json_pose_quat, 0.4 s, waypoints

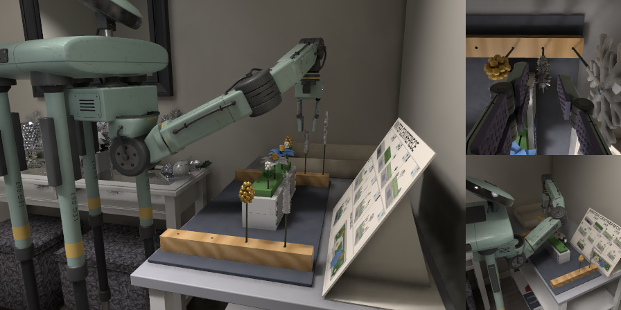R 563 441 208, -3 -1 -100, 99 17 -3, 30. Base. Camera 899 -707 383, -46 86 -22, 88 47 -3
{"arm": {"position": [0.563, 0.441, 0.208], "rotation": [0.006, -0.644, -0.765, 0.013], "gripper": 0.030}, "base": [0.000, 0.000, 0.000]}

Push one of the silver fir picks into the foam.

{"arm": {"position": [0.562, 0.441, 0.184], "rotation": [0.007, -0.644, -0.765, 0.011], "gripper": 0.029}}
